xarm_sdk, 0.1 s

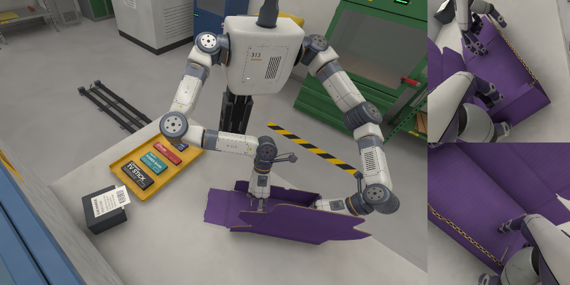R 506 -58 908, -20 5 -98, 96 -19 -20, 82, tips 21 14 124, 23 103 125, 8 117 122, -10 40 66, -21 39 60. L 628 130 926, 5 3 -100, 31 95 4, 14, tips 16 -31 125, 23 -60 125, 6 -60 124, -10 -42 53, -22 -41 53. Base. Camera 877 -350 1663, -65 15 -74, 15 99 8
right.set_servo_cartesian([506.0, -57.7, 908.1, -168.2, -0.5, 78.9])
right.set_gripper_position(725)
right.move_thumb(20.5, 13.5, 124.5)
right.move_index(23.2, 103.3, 125.1)
right.move_middle(8.2, 117.4, 121.8)
right.move_ring(-9.7, 40.4, 66.1)
right.move_little(-21.3, 39.4, 59.9)
left.set_servo_cartesian([627.8, 130.1, 926.1, 177.6, 2.1, 161.9])
left.set_gripper_position(123)
left.move_thumb(15.9, -31.2, 124.9)
left.move_index(23.4, -60.4, 124.8)
left.move_middle(6.2, -59.9, 124.1)
left.move_ring(-9.6, -42.0, 52.8)
left.move_little(-21.5, -40.7, 53.5)
base.move(0.0, 0.0, 0.0)

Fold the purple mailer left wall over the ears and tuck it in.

right.set_servo_cartesian([506.7, -57.0, 900.1, -166.1, -0.3, 78.9])
right.set_gripper_position(696)
right.move_thumb(20.4, 13.6, 124.5)
right.move_index(23.1, 103.5, 125.4)
right.move_middle(7.7, 110.6, 124.5)
right.move_ring(-9.9, 39.7, 66.2)
right.move_little(-21.1, 39.3, 59.8)
left.set_servo_cartesian([627.8, 134.9, 905.8, 178.0, -0.1, 162.3])
left.set_gripper_position(0)
left.move_thumb(15.9, -36.2, 123.9)
left.move_index(23.2, -58.9, 124.1)
left.move_middle(6.5, -58.6, 123.8)
left.move_ring(-10.5, -42.0, 57.8)
left.move_little(-21.2, -40.6, 53.2)
base.move(-0.1, 0.0, 0.0)
